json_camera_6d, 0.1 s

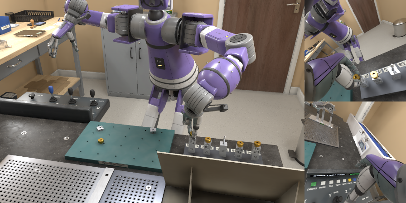R -403 -228 1294, 1 88 48, -73 33 -59, 96, tips 15 -12 123, 21 106 124, 4 106 125, -13 107 122. L 147 112 1004, 1 88 48, 4 48 -88, 14, tips 15 -32 124, 23 -60 126, 6 -61 125, -10 -43 56. Camera 695, -1 -87 -48
{"right": {"position": [-0.403, -0.228, 1.294], "rotation": [0.680, 0.346, -0.646, -0.733, 0.335, -0.593], "gripper": 0.096, "thumb": [0.015, -0.012, 0.123], "index": [0.021, 0.106, 0.124], "middle": [0.004, 0.106, 0.125], "ring": [-0.013, 0.107, 0.122]}, "left": {"position": [0.147, 0.112, 1.004], "rotation": [0.999, -0.027, 0.029, 0.038, 0.478, -0.878], "gripper": 0.014, "thumb": [0.015, -0.032, 0.124], "index": [0.023, -0.060, 0.126], "middle": [0.006, -0.061, 0.125], "ring": [-0.010, -0.043, 0.056]}}

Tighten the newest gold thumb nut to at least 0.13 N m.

{"right": {"position": [-0.403, -0.228, 1.294], "rotation": [0.680, 0.346, -0.646, -0.733, 0.335, -0.592], "gripper": 0.096, "thumb": [0.015, -0.012, 0.123], "index": [0.021, 0.106, 0.124], "middle": [0.004, 0.106, 0.125], "ring": [-0.013, 0.107, 0.122]}, "left": {"position": [0.147, 0.112, 1.004], "rotation": [0.962, 0.116, -0.247, -0.272, 0.470, -0.839], "gripper": 0.000, "thumb": [0.015, -0.046, 0.120], "index": [0.022, -0.053, 0.123], "middle": [0.006, -0.055, 0.123], "ring": [-0.010, -0.042, 0.056]}}
